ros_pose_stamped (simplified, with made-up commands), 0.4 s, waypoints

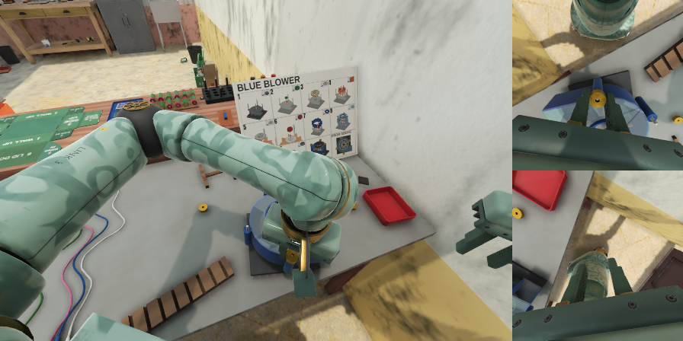R 390 -320 176, 0 0 -100, -30 -95 0, 34. L 318 -8 135, 0 0 -100, 13 99 0, 23. Base. Head 15 46. Camera 155 21 526, 67 18 -72, 26 -97 0
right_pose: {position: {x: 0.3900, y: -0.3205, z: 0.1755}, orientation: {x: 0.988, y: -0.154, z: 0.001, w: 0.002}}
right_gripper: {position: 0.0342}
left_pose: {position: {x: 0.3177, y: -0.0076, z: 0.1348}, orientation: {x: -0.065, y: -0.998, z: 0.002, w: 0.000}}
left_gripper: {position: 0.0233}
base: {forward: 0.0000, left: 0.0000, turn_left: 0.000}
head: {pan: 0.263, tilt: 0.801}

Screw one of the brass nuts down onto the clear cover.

right_pose: {position: {x: 0.3901, y: -0.3203, z: 0.1751}, orientation: {x: 0.988, y: -0.154, z: 0.001, w: 0.002}}
left_pose: {position: {x: 0.3181, y: -0.0078, z: 0.1344}, orientation: {x: -0.491, y: -0.871, z: -0.001, w: -0.002}}
left_gripper: {position: 0.0003}
